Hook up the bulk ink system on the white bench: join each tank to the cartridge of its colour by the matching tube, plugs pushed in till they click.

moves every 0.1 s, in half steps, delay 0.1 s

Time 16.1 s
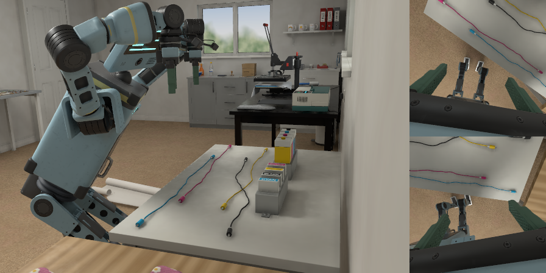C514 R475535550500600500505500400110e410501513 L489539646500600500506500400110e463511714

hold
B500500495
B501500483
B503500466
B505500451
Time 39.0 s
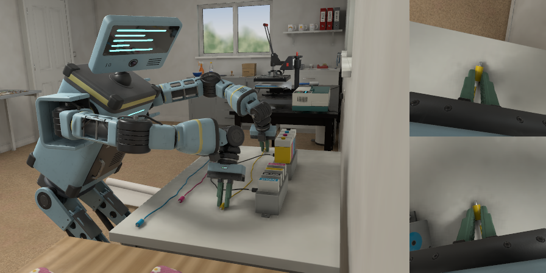C514 R510622524485591461406500535012e449562514 L565622680515591540594500466012e505548708

R464442516500474500500e472454472 L446426507500526500500
R460432518500462500500e466438470 L436414499500536502500e461468572
R458424522500454502500 L430406489500544502500
R458424526500452502500 L426406477500548502500
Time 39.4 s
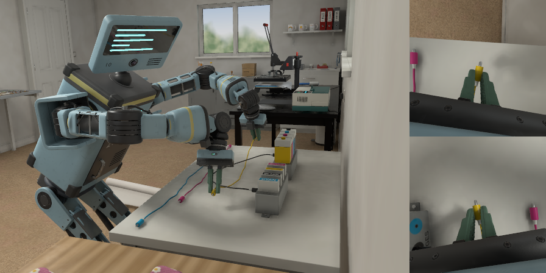C514 R503610527493591458402501517012e443553508 L555607681522591536586500449012e498540721

R462420528500452502500e462438482 L426406461500550500500e472480536
R466422532500452502500e464434490 L431416441500548500500e486484514
R472420540500452502500e470448494 L437426423502548502500e498472488
R481424546500452502500e482460500 L445442403502550502500e508464462
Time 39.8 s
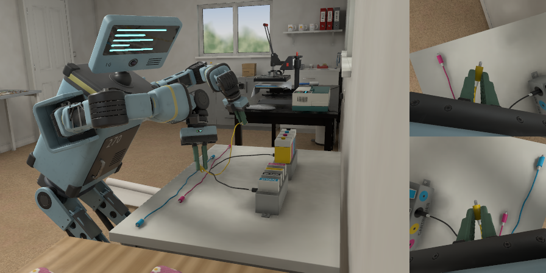C514 R495593534509591459402500480012e435540503 L539587673534590525562499421012e492535730

R497430552500452500500 L455456387500550502500e517464444
R529460554500450500500 L469478378500548502500e523470430
R561494553500452500500 L485498374500548500500
R578526539500452500500 L499518372500550500500
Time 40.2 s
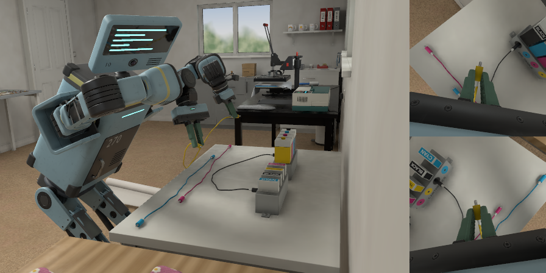C514 R495579545523591465416500445012e434533505 L529577649541591512529500404012e495527718

R580546523500450500500 L513534378498550500500
R578560511500450500500 L525548384498550500500e529526424
R576566505500452498500 L535560390498548500500e527534426
R572570497500456498500 L547572403498540500500e525544432
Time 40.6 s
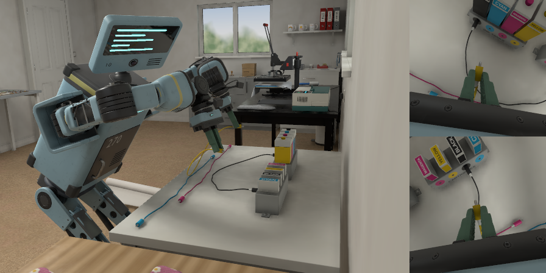C514 R510586551533591474439499421012e441539509 L530582625542591499496500400012e502530700

R570570493502464498500 L555578419498528500500
R566570489502480498500 L559580435498514498500
R560568487 L561578449500504498500
R550560485 L554570465
